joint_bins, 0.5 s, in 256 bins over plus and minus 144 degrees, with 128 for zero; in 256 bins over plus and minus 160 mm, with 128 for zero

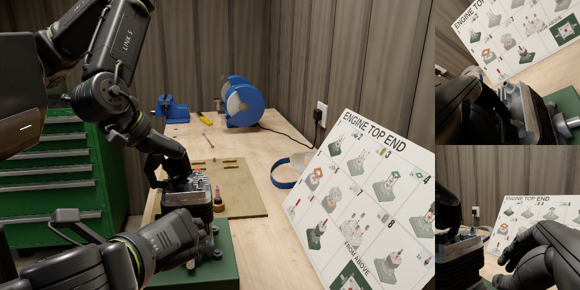R joints 36 55 -47 106 119 -35 -15, 482 -99 175, -18 76 -62, 79 49 36, 11, tips 13 27 105, 18 51 105, 3 51 105, -10 52 102, -23 53 92. L joints 125 1 -127 115 86 -74 142, 440 14 187, 0 1 -100, -82 -57 0, 4, tips 14 -25 91, 16 -46 92, 6 -37 62, -9 -34 56, -18 -33 50. Torso joints 811. Base. Camera 625 -479 462, -18 92 -35, 98 18 -4

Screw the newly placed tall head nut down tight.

128 128 128 128 128 128 128 34 128 128 128 128 128 128 128 128 128 128 128 128 128 128 128 126 146 126 135 106 154 85 0 129 122 126 130 132 125 128 128 125 128 128 126 128 128 125 128 128 128 128
